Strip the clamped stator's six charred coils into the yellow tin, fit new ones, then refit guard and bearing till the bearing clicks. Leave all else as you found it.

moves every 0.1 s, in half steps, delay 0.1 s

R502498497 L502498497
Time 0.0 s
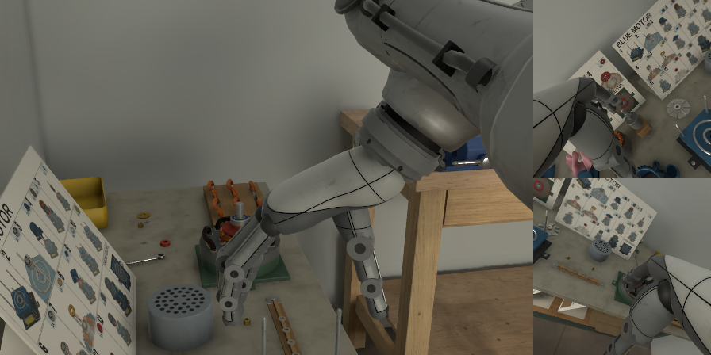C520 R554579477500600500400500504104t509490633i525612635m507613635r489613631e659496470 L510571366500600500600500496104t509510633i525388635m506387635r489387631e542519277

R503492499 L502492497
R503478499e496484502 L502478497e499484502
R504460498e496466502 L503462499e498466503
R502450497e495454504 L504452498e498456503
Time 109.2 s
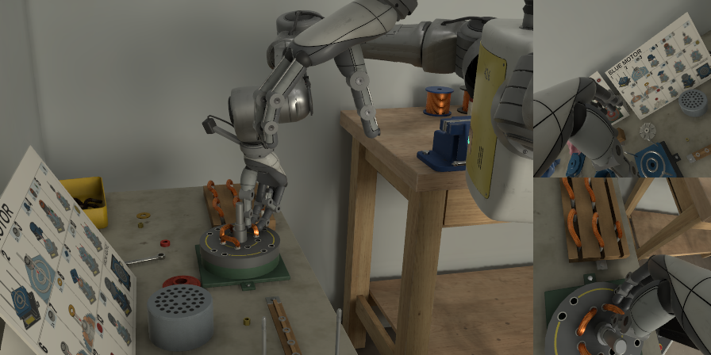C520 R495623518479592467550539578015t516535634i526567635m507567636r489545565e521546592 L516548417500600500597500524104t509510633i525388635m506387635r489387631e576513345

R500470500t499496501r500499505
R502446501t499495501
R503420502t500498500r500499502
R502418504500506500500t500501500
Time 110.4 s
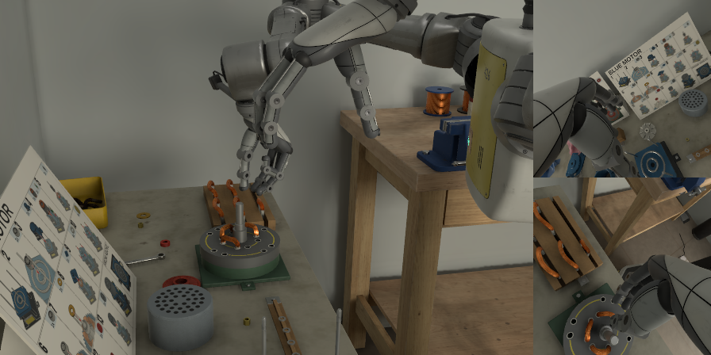C520 R495605521467592480579538548016t516535635i526567635m507567636r489543571e523533594 L516548417500600500597500524104t509510633i525388635m506387635r489387631e576513345

R503502514500540500500
R505504515500538500500
R505504515499538497500
R505504515498538499500
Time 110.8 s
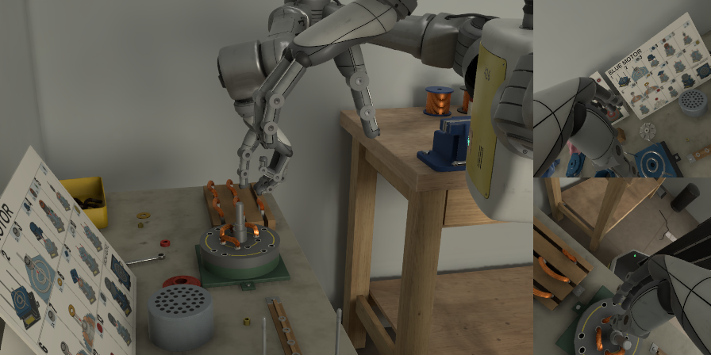C520 R495606524463593491589538524016t516535635i526567635m507567636r489543571e524534596 L515548417500600500597500524104t509510633i525388635m506387635r489387631e576513345

R503504517500538500500
R503504517500540500500e509498515
R502506516498540499500e508496513
R502506516498538499500
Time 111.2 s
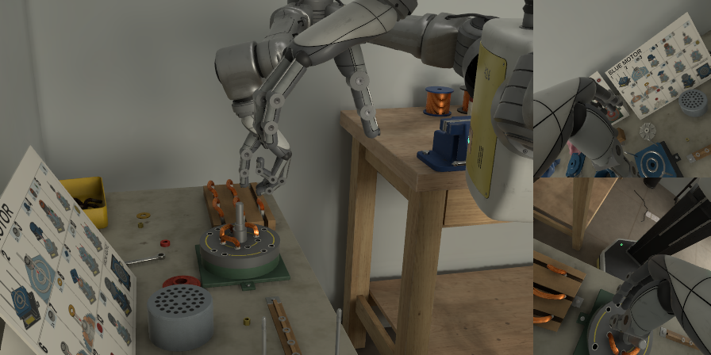C520 R495607527463593501593537497016t516535635i526566635m507567636r489543571e526534600 L516548417500600500597500524104t509510633i525388635m506387635r489387631e576513345

R502506516500538500500
R503504517500538500500
R505504515498538499500
R502504516498540499500
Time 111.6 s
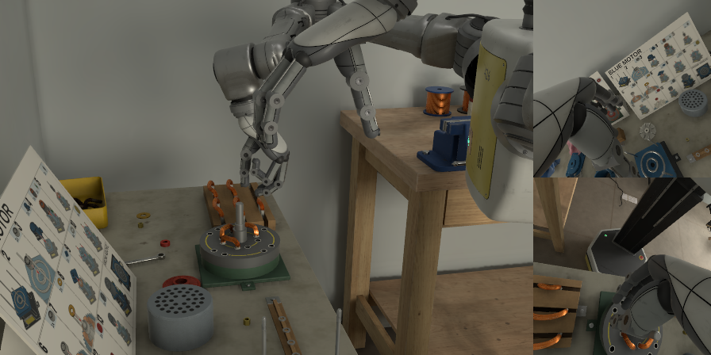C520 R495608531465593511589537472016t516535635i526566635m507567636r489543571e528534603 L516548417500600500597500524104t509510633i525388635m506387635r489387631e576513345

R502506516500540500500
R502506516500538500500
R502504516498538499500
R501504517498538499500
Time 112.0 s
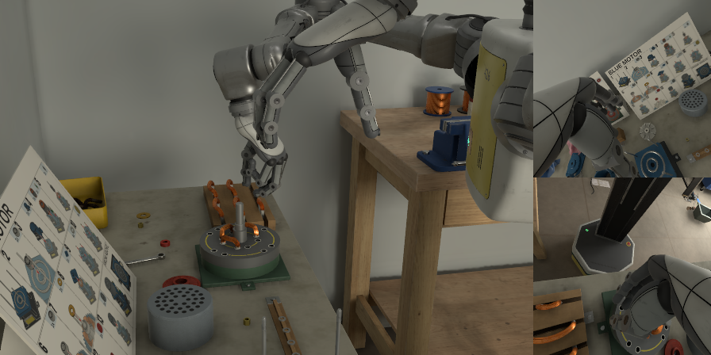C520 R495610534470593521577536448016t516535635i526566635m507567636r489543571e531535607 L516548417500600500597500524104t509510633i525388635m506387635r489387631e576513345

R501506517500538500500e512496515
R503506517500540500500
R503504517499540502500
R502506516497538501500
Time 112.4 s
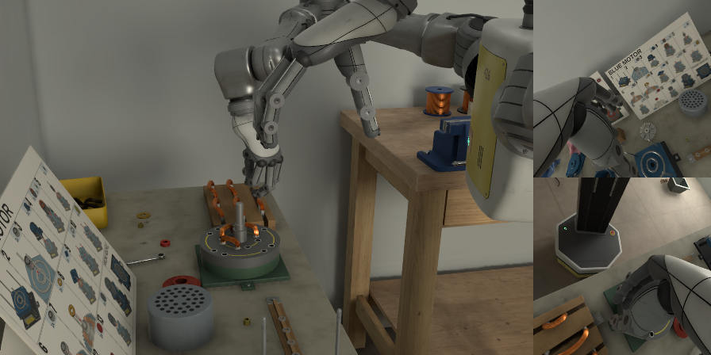C520 R496611538478593528559536428016t516535635i526566635m507567636r489543571e534534610 L516548417500600500597500524104t509510633i525388635m506387635r489387631e576513345

R501506517498538499500
R501506517498538499500
R501504517499538502500
R501504517499538502500
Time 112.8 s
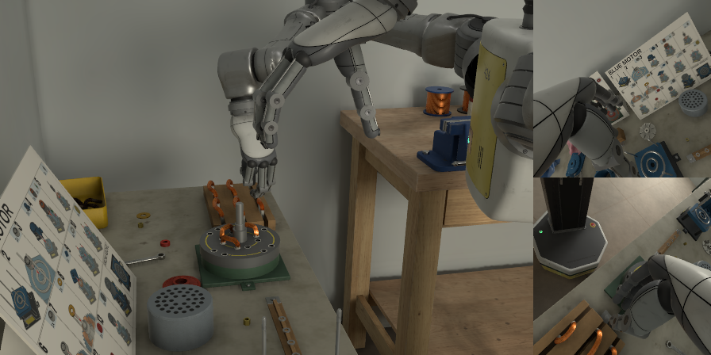C520 R496613541487594532536535414016t516535635i526566635m507567636r489543571e537535615 L515548417500600500597500524104t509510633i525388635m506387635r489387631e576513345

R502506518500540500500e515494514
R502506518500540500500e515496514
R501504517499538502500e515502514
R501506517497538501500e518506519
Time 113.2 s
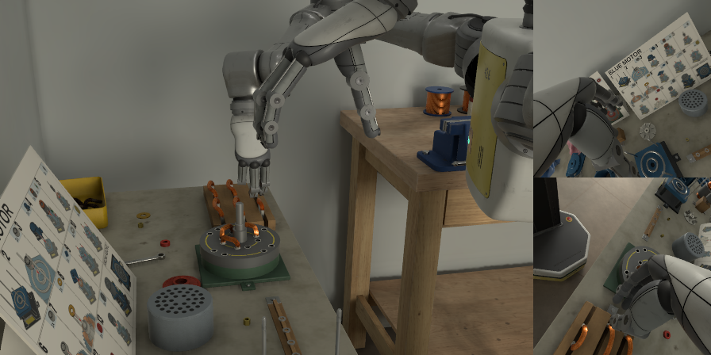C520 R496614544497594535510535407016t516535635i526566635m507567636r489543571e541534618 L516548417500600500597500524104t509510633i525388635m506387635r489387631e576513345

R501506517497538501500e516504515
R501506520499538502500
R501504517499538502500
R501504517500540500500
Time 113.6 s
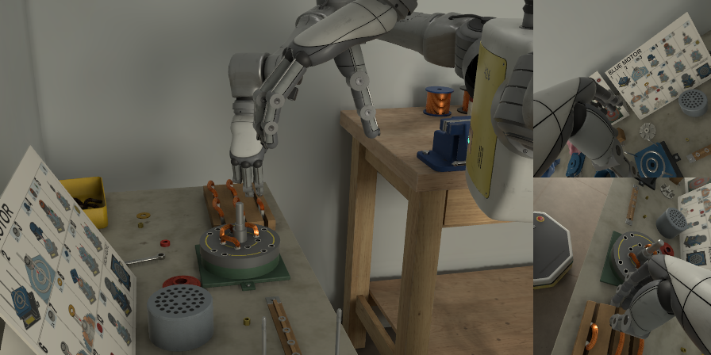C520 R496615548506594534484534407016t516535635i526566635m507567636r489543571e545535622 L516548417500600500597500524104t509510633i525388635m506387635r489387631e576513345

R502506518500540500500
R502506518499538502500
R501506520499538502500
R501504520499538502500
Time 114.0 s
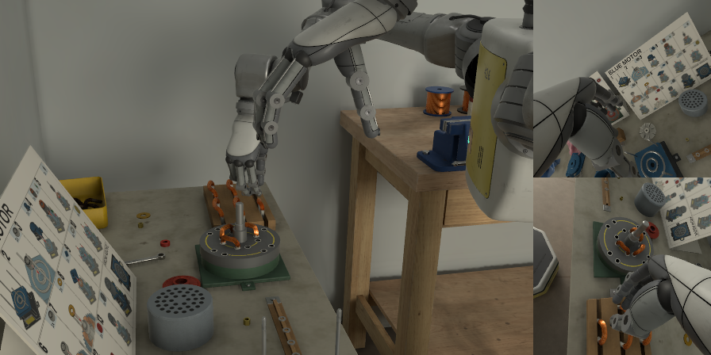C520 R496617551515594530458534416016t516535635i526566635m507567636r489543571e548536625 L516548417500600500597500524104t509510633i525388635m506387635r489387631e576513345

R502506518500538500500
R502506518500540500500
R500508522499540502500
R501508524499538502500e515504510
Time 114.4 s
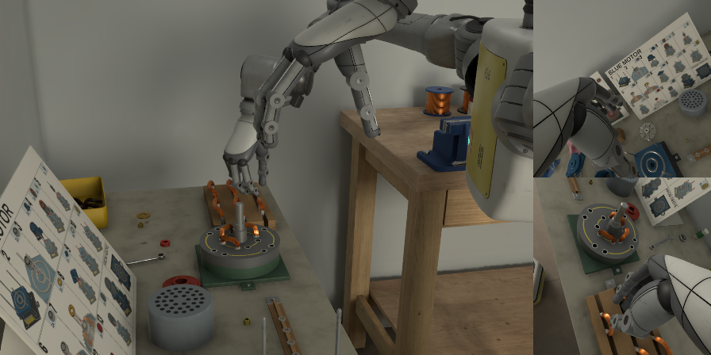C520 R497618555523594524436534431016t516535635i526566635m507567636r489543571e552538628 L516548417500600500597500524104t509510633i525388635m506387635r489387631e576513345

R503508524499538502500
R501506520499538502500
R502508516500538500500
R501506513500540500500
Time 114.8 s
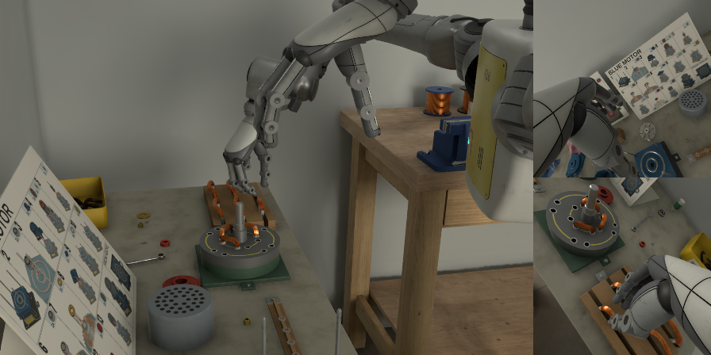C520 R497620559528595516419533452016t516535635i526566635m507567636r489543571e556539631 L516547417500600500597500524104t509510633i525388635m506387635r489387631e576514345

R503506509500540500500
R502506508501536503500
R502506504501530503500
R502506501500522500500
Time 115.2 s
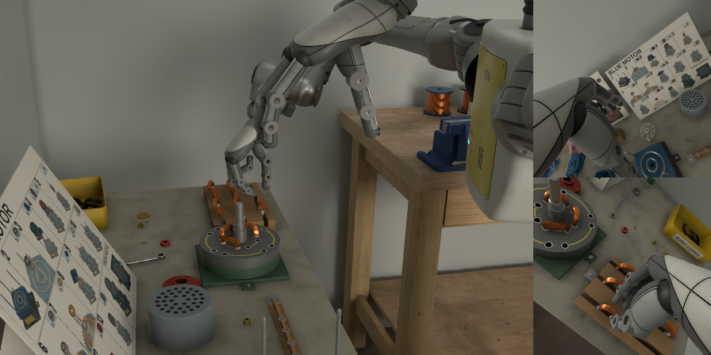C520 R497622561531595508408532476016t516535635i526566635m507567636r489543571e557541632 L516548417500600500597500524104t509510633i525388635m506387635r489387631e576514345

R503504499500510500500
hold
R502498501
hold
R502504501
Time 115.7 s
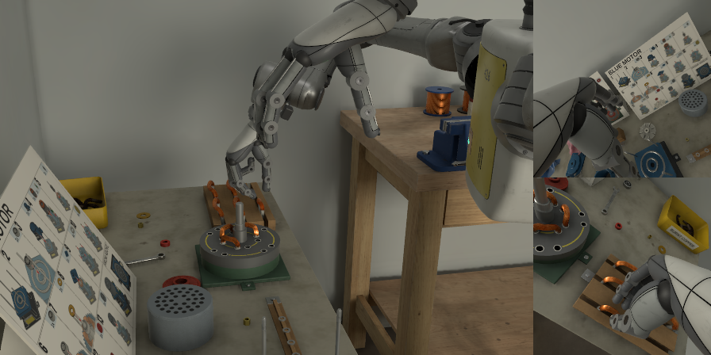C520 R497622561532595506407532482016t516535635i526566635m507567636r489543571e557543632 L516548417500600500597500524104t509510633i525388635m506387635r489387631e576514345

R502516501500502500500
R500526500
R500526500
R502520501t501503500i500497500m500496500
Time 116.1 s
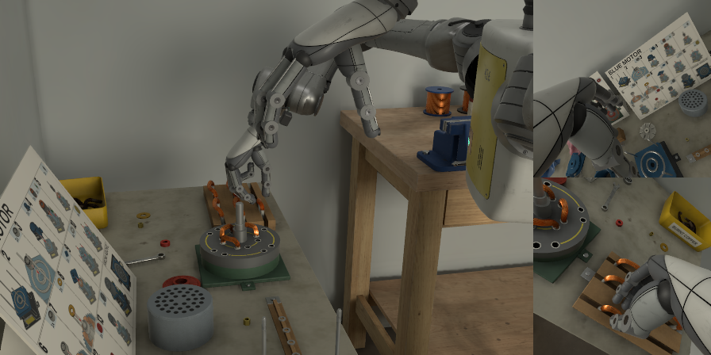C520 R497626561532595506407532483016t516535635i526566635m507567636r489543571e557545632 L516548417500600500597500524104t509510633i525388635m506387635r489387631e576514345

R502512501t501506500i500495500m500494500
Ri500495500m500494500
Rt501505500i500494500m500494500
Rt500500499i500494500m500494500
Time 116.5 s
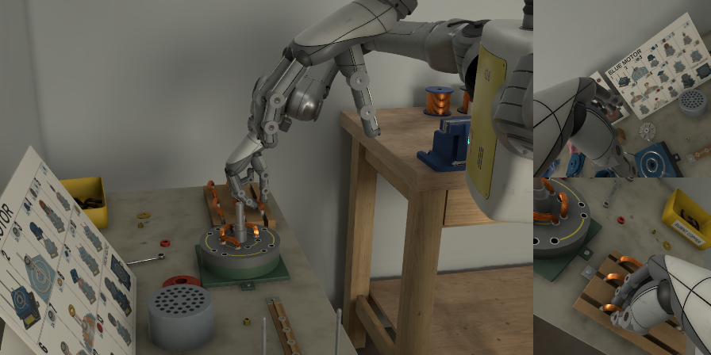C520 R497629561532595506407532483006t517539635i526562636m507561636r489543571e556547631 L516548417500600500597500524104t509510633i525388635m506387635r489387631e576514345

Rt500503499i500499499m500498499
Rt501509498i499498499m500498498r500500499
Rt502515496i499497498m500497497r500500497
R502496501t502516495i498494498m499494497
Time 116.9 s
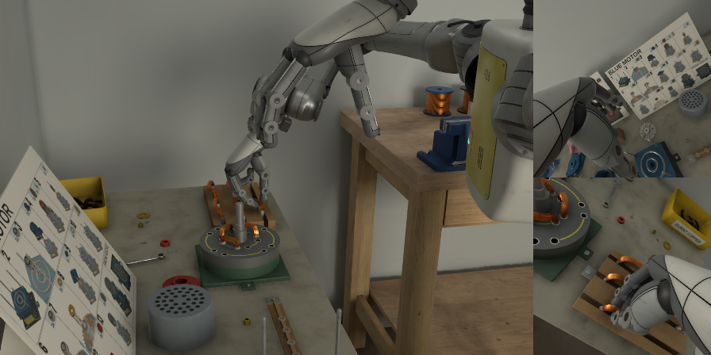C520 R497629561532595506407532483004t517539635i526560636m507560636r489543571e556547631 L516548417500600500597500524104t509510633i525388635m506387635r489387631e576514345

R502486501t501514495r500500497
R502474501t501513495m499493496r500500497e498478496
R503462499t501513495r500500497
R503460499t501513496i499493497m500493497r500500497
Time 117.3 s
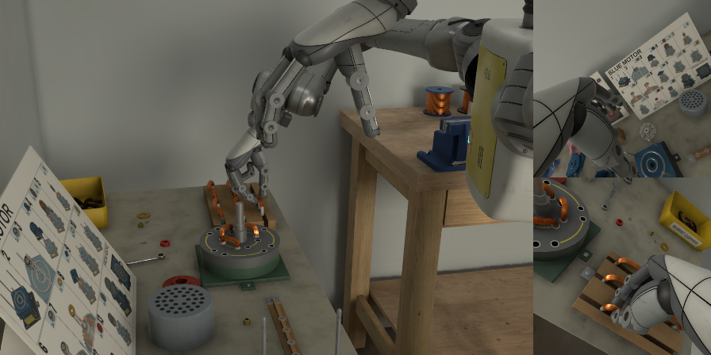C520 R497625561532595506407532483003t517541634i525561636m506559635r489543567e556545631 L515547417500600500597500524104t509510633i525388635m506387635r489387631e576513345

R503466499t501513496m500494498r500501497
R502472501t501513496r500501497
Rt501514495r500501497
Rt501514495r500501498
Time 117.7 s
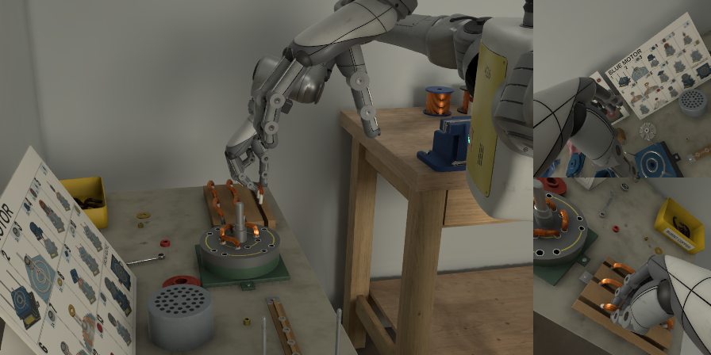C520 R497619561532595506407532483003t517540634i526560635m507559636r489544563e557540632 L516548417500600500597500524104t509510633i525388635m506387635r489387631e576513345

Rt501514495r500501498
Rt501513496r500502499
R503494499501498498500t501513496
R501480498501490498500t501513496
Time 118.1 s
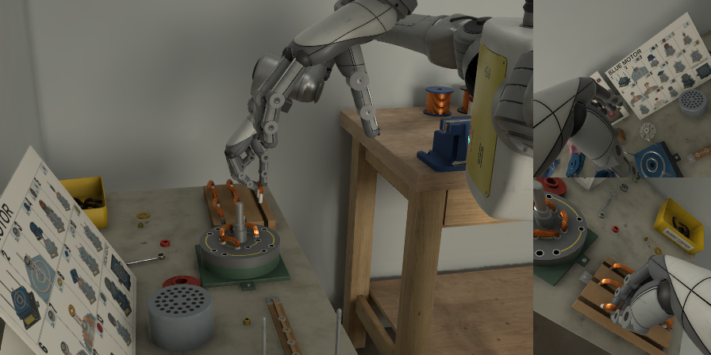C520 R497619561532595506407532483003t517540634i526560635m507559636r489546561e557540632 L516548417500600500597500524104t509510633i525388635m506387635r489387631e576513345

R502470494500482500500t501514495
R503470485500472500500t501514495
R505476474500464500500t501514495
R504478464501460498500t501513496
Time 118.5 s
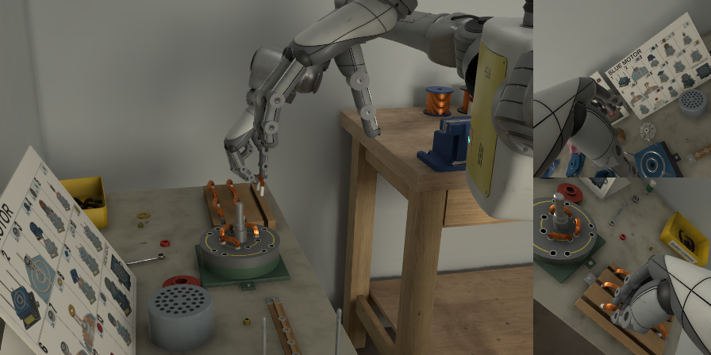C520 R497614559531594511411533469003t517541634i526560635m507559636r489546561e557537631 L516548417500600500597500524104t509510633i525388635m506387635r489387631e576513345

R503480459501460498500t501513496
R504482457501462498500t501513496
R506484458500462500500t501514495
R506484461500462500500t501514495e472486474
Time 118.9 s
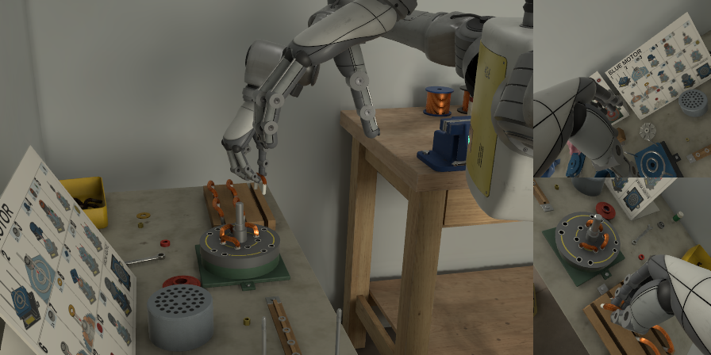C520 R497610551527594521424534445003t517540635i526560635m507559636r489546561e552535627 L515548417500600500597500524104t509510633i525388635m506387635r489387631e576513345

R505484460501460498500t500514495
R505484460501460498500t500513495
R505484460500462500500t500513495
R506486461500462500500t500513496
